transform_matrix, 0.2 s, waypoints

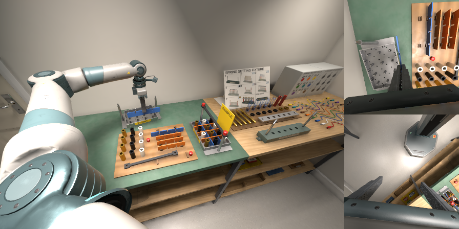R 443 -274 330, 0 0 -100, 0 100 0, 128. L 518 572 127, -2 1 -100, -55 -83 1, 3. Base. Head 37 39. Camera 122 53 601, 62 47 -63, 60 -80 0
right matrix: -1.000 0.000 -0.002 0.443 0.000 1.000 0.000 -0.274 0.002 0.000 -1.000 0.330; gripper: 0.128
left matrix: 0.832 -0.554 -0.021 0.518 -0.554 -0.832 0.005 0.572 -0.021 0.007 -1.000 0.127; gripper: 0.003
base: 0.000 0.000 0.000
head: 0.644 0.679

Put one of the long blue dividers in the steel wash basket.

right matrix: -1.000 0.000 -0.001 0.444 0.000 1.000 0.001 -0.275 0.001 0.001 -1.000 0.329
left matrix: 0.851 -0.525 -0.030 0.538 -0.525 -0.851 0.014 0.637 -0.033 0.004 -0.999 0.114; gripper: 0.000
